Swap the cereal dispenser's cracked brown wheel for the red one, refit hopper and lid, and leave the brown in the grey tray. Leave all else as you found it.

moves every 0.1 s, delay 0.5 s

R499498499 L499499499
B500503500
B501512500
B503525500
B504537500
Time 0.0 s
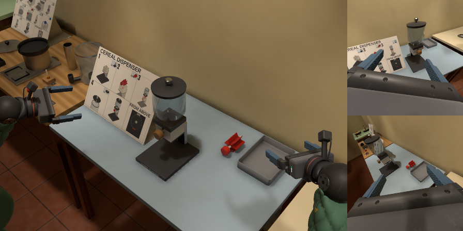C540 R574686433475540588596501527110e562772328 L411692498586523545537532413110e288777492

B505548500
B506556500
L499498499 B507562501
B507566501
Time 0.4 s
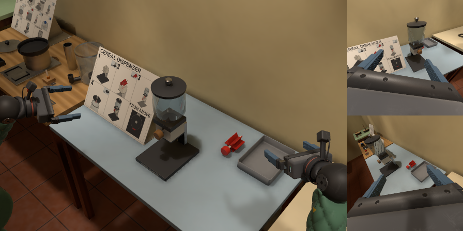C540 R569686435475540588596501527110e558772330 L406692500586523545537532413110e283777494

B507568501
B507567500
B507563501
B506555501
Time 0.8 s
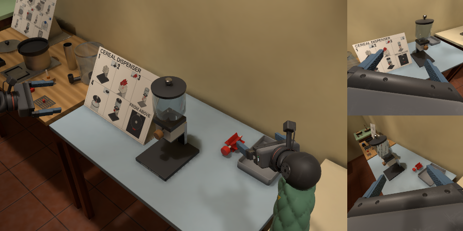C540 R546686446475540588596501527110e538772340 L383692511586523545537532413110e262777503

B505548501
B504537500
B503524500
B501512500
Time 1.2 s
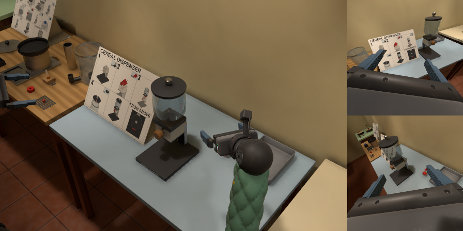C540 R524685455475540588596501527110e513772351 L361692521586523545537532413110e238777514

hold
hold
hold
hold
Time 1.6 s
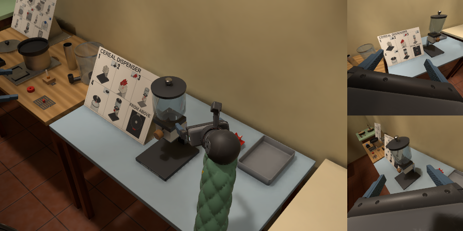C540 R509685463475540588596501527110e498773358 L346692528586523545537532413110e224777521

hold
hold
hold
hold
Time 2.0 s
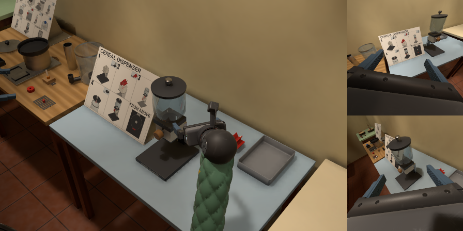C540 R510686462475540588596501527110e497772358 L347692527586523545537532413110e223777521

hold
R498499499
R499500499499501500500
R500502498499502501500
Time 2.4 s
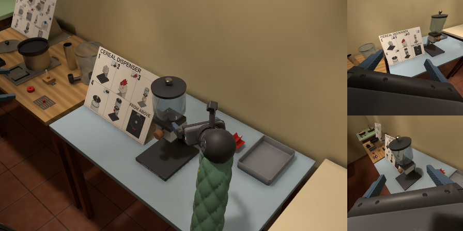C540 R509686462475540588596501527110e498772358 L346692528586523545537532413110e223777521

R501503498498503501500e499500493
R501505497498504501500
R501505497498504501500e499499489
R502507497497504501500e499500488
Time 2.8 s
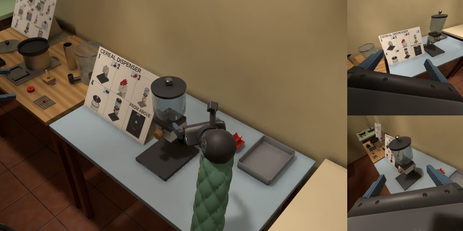C540 R510686462475541588596501527110e497772358 L346692527586523545537532413110e223777521

R503508497497505501500e499499487
R503509496497506502500e498500487
R503511495496507502500e498499485
R503511494496507502500e498498484
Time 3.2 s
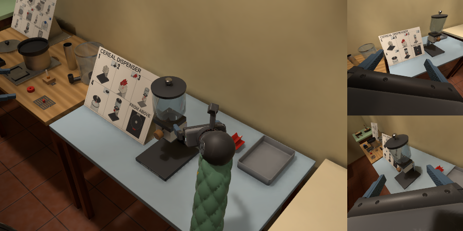C540 R511689461479542588598504522110e497773355 L346692527586523545537532413110e223777521

R503511494496508502500e497499483
R503512494496508502500e497498482
R503512494496509501500e497497481
R504512493495509501500e498495480
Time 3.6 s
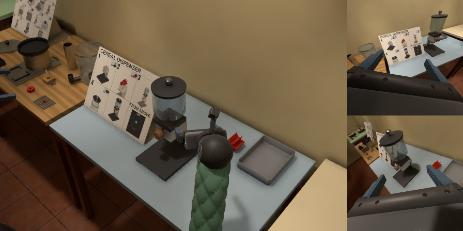C540 R513694460486547587599508512110e496773349 L346692527586523545537532413110e223777521

R504512493495509501500e498494479
R503512493496509501500e497493479
R502513493496510501500e497493479
R503512492496510501500e497491479
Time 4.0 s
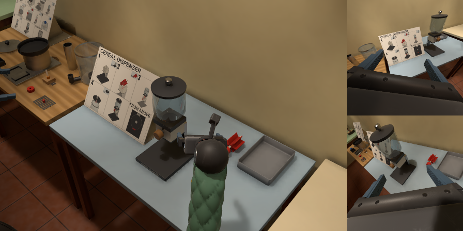C540 R514699458493551586599510502110e495772342 L346692527586523545537532413110e223777521

R503511492496510501500e498490479
R502511492496510501500e498489479
R501510492496510500500e498488479
R501510492496510500500e498486479
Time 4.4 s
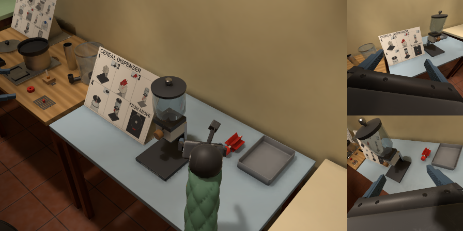C540 R516705455504556583598512487110e493770333 L346692527586523545537532413110e223777521

R500509492497510500500e498486480
R500509493497509500500e498486481
R500508494497509499500e499484482
R499507494498509498500e498484482
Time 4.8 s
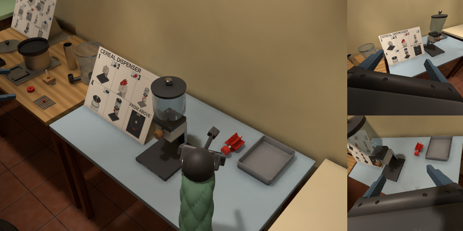C540 R518710452516561577595512471110e492767324 L346692527586523545537532413110e223777521

R498507494498509498500e499484484
R497505495498508499500e500482485
R497505496498507499500e500483486
R497505496499507498500e499483487
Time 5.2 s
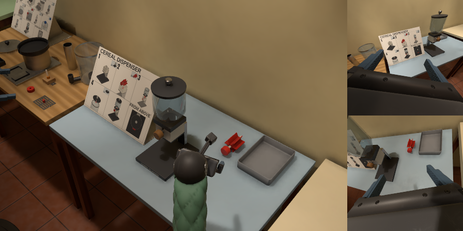C540 R518714450525564573591510460110e491761316 L346692527586523545537532413110e223777521

R496505496499507498500e500483488
R496504497499506498500e501483489
R495503498499505498500e501483491
R495503498500505498500e500484492
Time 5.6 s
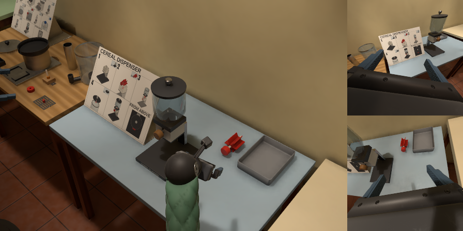C540 R518718448534565568586507449110e490755310 L346692527586523545537532413110e223777521

R495503498500505498500e500484492
R495503499500504498500e501485494
R495502500500504498500e502485496
R495502500500503498500e502486496
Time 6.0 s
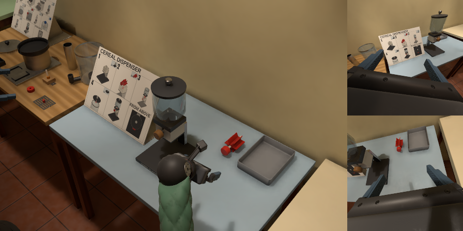C540 R516720447542565563581504442110e489749305 L346692527586523545537532413110e223777521

R494501500500503498500e502487497
R494501500e502488498
R495500500500502499500e502488498
R496501499500502499500e502490499
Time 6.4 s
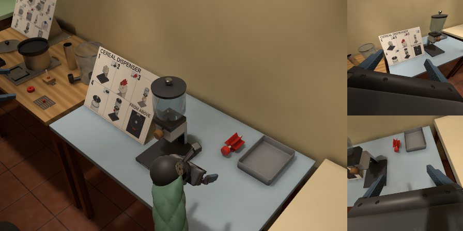C540 R515722447548564560577502436110e489744302 L346692527586523545537532413110e223777521

R496500500501502499500e502491500
R496500500e501493499
R496499500500501499500e502493501
Re502494501
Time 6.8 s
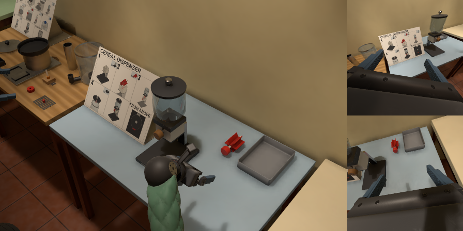C540 R513723447551563559575501434110e489740300 L346692527586523545537532413110e223777521

R497500499
hold
hold
hold
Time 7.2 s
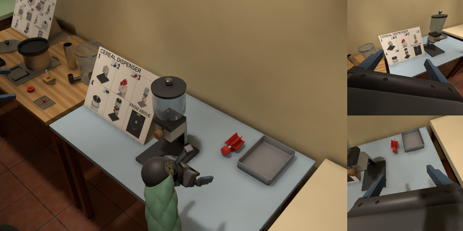C540 R512724447553562558574500433110e489737299 L346692527586523545537532413110e223777521

R499498500
hold
R498496500
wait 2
R498498499
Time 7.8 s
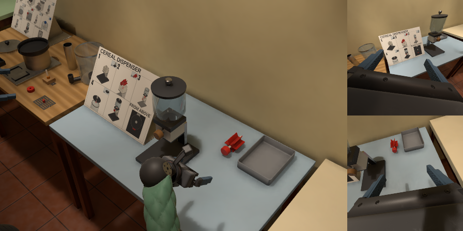C540 R512724447553562558574500432110e489737299 L346692527586523545537532413110e223777521

hold
hold
L499499500
L503499500499500500500
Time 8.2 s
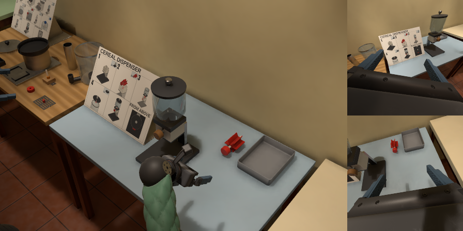C540 R511724447553562558574500432110e489737299 L346692527586523545537532413110e223777521

L509499501497500499500
L516500503495500499500e515498506
L523501504493500499500e519495509
L530501504492500499500e526493512
L537502503491500499500e533493513
L544502503490500499500e538490514
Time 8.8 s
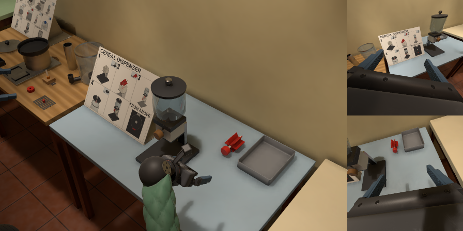C540 R511724447553562558574500432110e489737299 L349693528586524544537529412110e225777522

L551504500488499500500e542486515
L557505497488499500500e547483515
L562506494488498501500e551480515
L566509491488498502500e554478513
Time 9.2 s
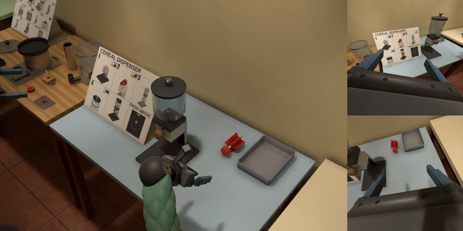C540 R511724447553562558574500432110e489737299 L363694530587528541538518409110e235774526

L569510486488497503500e555473512
L572512482489496504500e558470510
L570514479491495504500e558468507
L570517476493494504500e559466504
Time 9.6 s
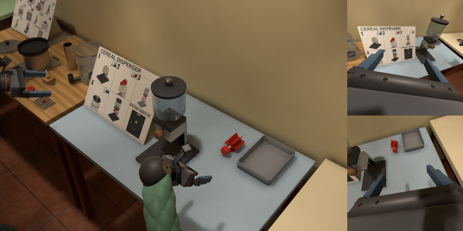C540 R511724447553562558574500432110e489737299 L384696529586535538539504408110e254767532

L568518475494493505500e557464502
L565520473496493505500e558461498
L560520474498492504500e554463495
L555521475499492504500e552464492
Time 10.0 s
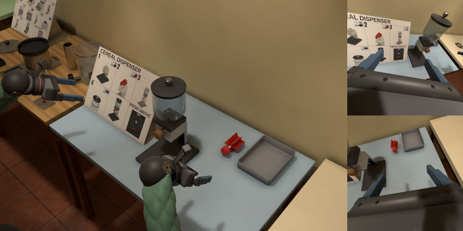C540 R511724447553562558574500432110e489736299 L418703522581546537545491411110e277755537

L548521477500491503500e548466490
L543520479502491503500e545468488
L539519481503492502500e542467487
L534516484504492501500e538470486
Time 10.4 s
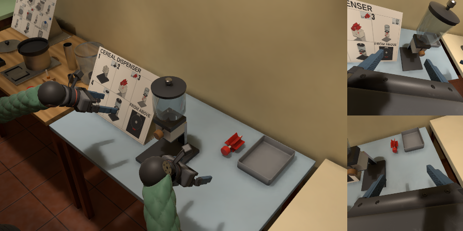C540 R511724447553562558574500432110e489736299 L442711512574553542554490416110e300739536

L527514488504493500500e531476487
L522511490504494500500e528478487
Re501498501 L517510493504495500500e523483487
L513507495503496500500e522487488
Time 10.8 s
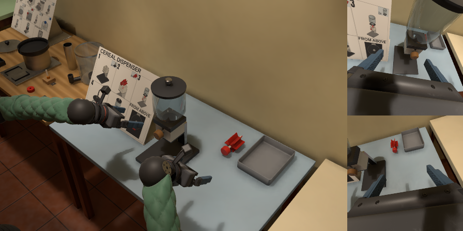C540 R511724447553562558574500432110e489736299 L461720504566555551564494424110e318724532

L510504496503497500500e517489491
L505502498502498499500e511495494
hold
hold
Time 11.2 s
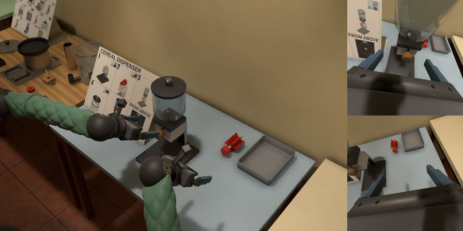C540 R511724447553562558574500432110e490737300 L472726500560552561572499430110e328715527

L499499499
hold
hold
hold
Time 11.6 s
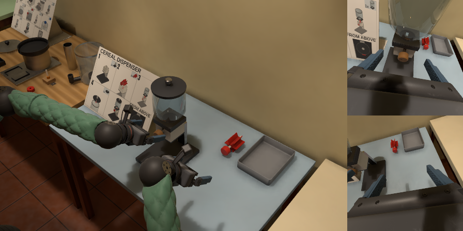C540 R511724447553562558574500432110e490736299 L474728499559550564573500432110e332711525

L498497499
L497496499
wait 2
L498498499
hold
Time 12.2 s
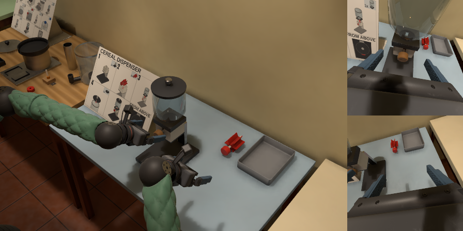C540 R511724447553562558574500432110e490736299 L475728499559550563573500432110e332711525

hold
Re501503503
Re501509505
Re501514507
Re501514508
Re500515506
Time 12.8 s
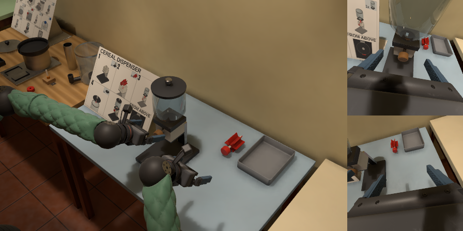C540 R511724447553562558574500432110e490736299 L474727499559550563573500432110e331711525

Re500515508
Re500515507
Re501516509
Re501516510
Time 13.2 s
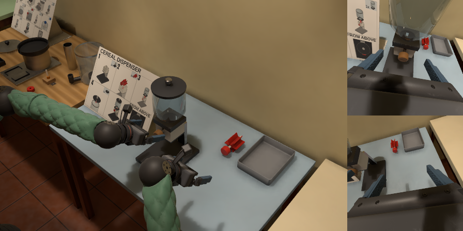C540 R511724447553562558574500432110e490741302 L474727499559550563573500432110e331711525

Re500516510
Re499516509
Re499516509
hold
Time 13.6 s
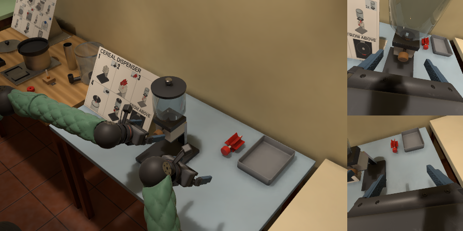C540 R511724447553562558574500432110e490747305 L474727499559550563573500432110e331711525

R499498500
hold
hold
L501499502
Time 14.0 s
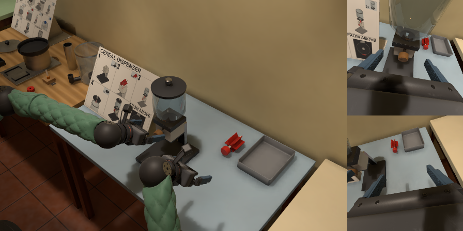C540 R511724447553562558574500432110e490754309 L474727499559550563573500432110e331711525

L504501505
L509504511
L513505515
L515505517
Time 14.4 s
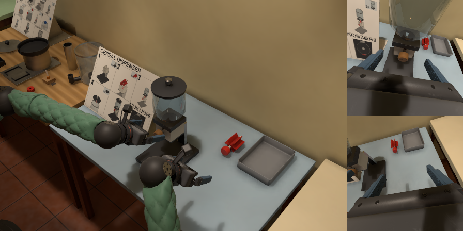C540 R511724447553562558574500432110e490755309 L474727499559550563573500432110e331711525

L515505518
L513504516500499500500
L512502514
L511501512500500500500
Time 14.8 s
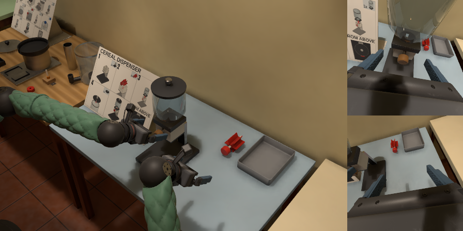C540 R511724447553562558574500432110e490755309 L478729503559550563573500432110e333712525

L509501511
L506501508
L503500504
hold
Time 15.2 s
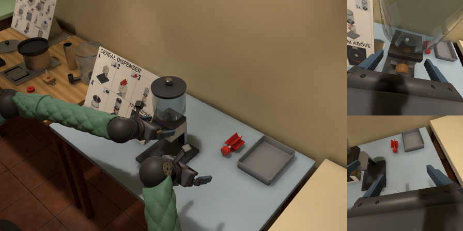C540 R511724448553562558574500432110e490755309 L484732510558550564574500433110e335713523

L499498500
L499498500500500500464
hold
hold
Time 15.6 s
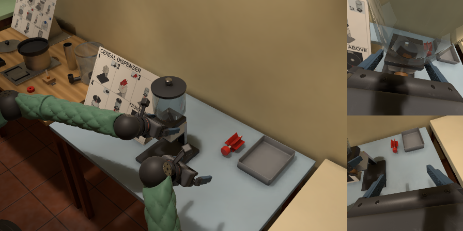C540 R511724447553562558574500432110e490755309 L488733514558550564574500432110e337714522

hold
hold
hold
hold
hold
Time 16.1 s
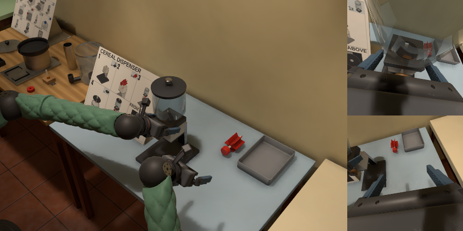C540 R511724447553562558574500432110e490755309 L488733514558550564574500432090e337714522

L499495499
L499492499
L499486499
L498481499
L497477499501500499500
R498498500500500500460 L495476500
R495498503500500500460 L486480502
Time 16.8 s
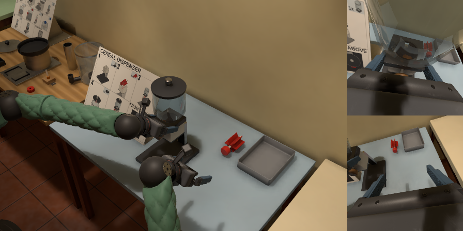C540 R511724448553562558574500432110e490755309 L488732514558551563574500432090e337713522

R492499507500500500460 L475484504
R485500516500500500475 L462488508e473497516
R478501524 L452489510e464497520
R470501531 L447491511e459501521
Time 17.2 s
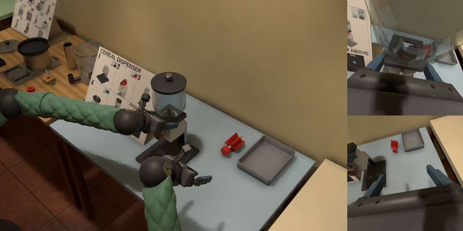C540 R511724447553562558574500432110e490755309 L487726514558551564574500432090e337710522

R466502536 L446491511e457503520
R465503538 L447492510e459501517
R465504539501500500500 L448492510e457500516
R465503538 L454492509
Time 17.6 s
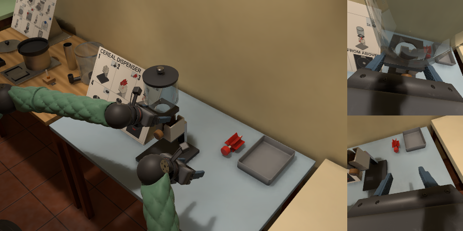C540 R506725454553562558574500432068e494749313 L474720517559550564574500432090e325708529

R465503538 L461493508
R464502539500500500500 L471494505
R466503537 L482496503
R470503533500500500500 L492497500
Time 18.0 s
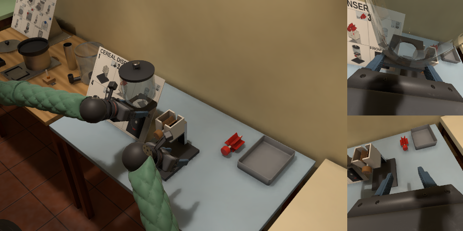C540 R493726470553562558573500432067e503729325 L452718522559550564574500432090e306707537

R474502528
R481500519
R488499511
R494498504
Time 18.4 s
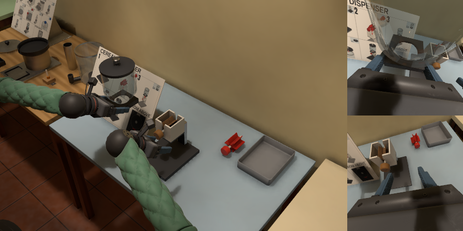C540 R480728484554561558573500432067e509701344 L441716524559550564574500432090e295708540

R497498501
hold
hold
hold
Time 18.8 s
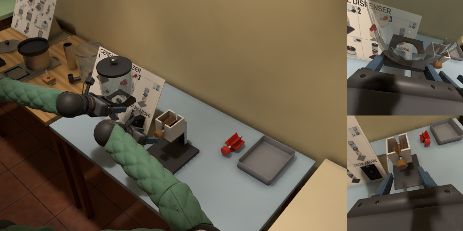C540 R471730495554561558573500432067e509685358 L440717525558551564574500432090e294708541

hold
hold
R499498498
hold
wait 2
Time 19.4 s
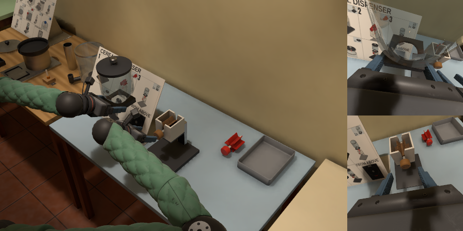C540 R471730496554561558573500432067e509684359 L440716525558551564574500432090e294708541

R500500502
R502502504
R506506508
R509510511
R512513513
R512512514e502501511
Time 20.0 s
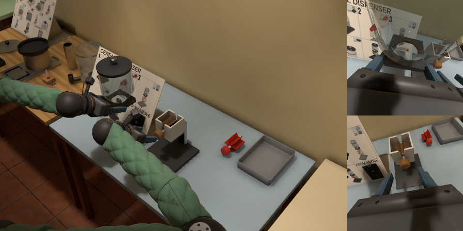C540 R471730495554561558573500432067e509685358 L440716525558551564574500432090e294708541

R511511513e501500513
R509509511e501500511 L498497499
R507509508
R506507507
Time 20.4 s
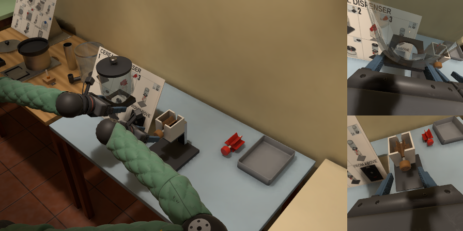C540 R475734500554562558573500432067e509684361 L440716525558551564574500432090e294708541

R504504505
R502501503
hold
hold
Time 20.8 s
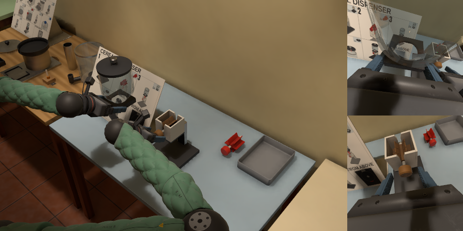C540 R479739504554562558573500432067e510684364 L440716525558551564574500432090e294707541

R499498499500500499460
R499498500500500499460
R499499500500500500460
R499498500500500500481
